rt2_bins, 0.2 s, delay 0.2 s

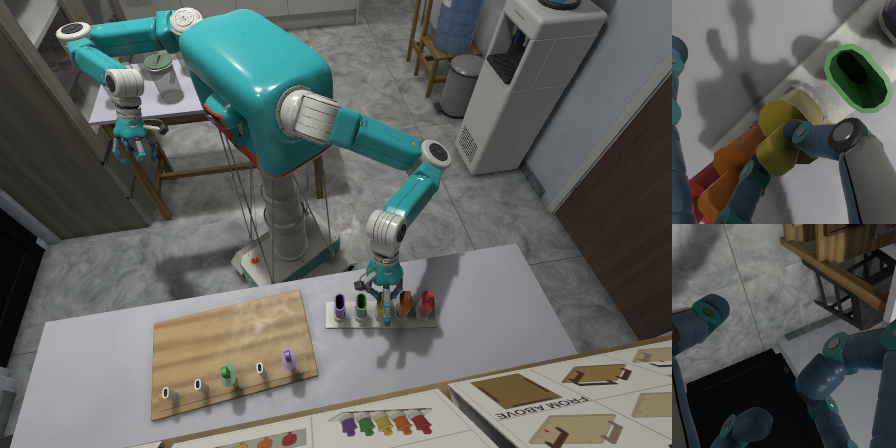R 381 -110 993, 39 18 -90, 92 1 39, 57, tips 0 -50 123, 19 0 91, 0 20 123, -19 0 91. L 107 633 901, 18 28 -94, 76 -64 -5, 5, tips 0 9 122, 75 0 122, 0 -10 122, -85 0 117. Base. Camera 434 824 1732, -38 -43 -82, -75 66 0

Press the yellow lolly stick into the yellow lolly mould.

0 128 128 128 128 128 128 140 128 128 128 128 128 128 128 128 128 128 128 128 128 128 131 128 128 128 235 128 133 129 128 128 128 128 121 131 128 128 128 128 128 128
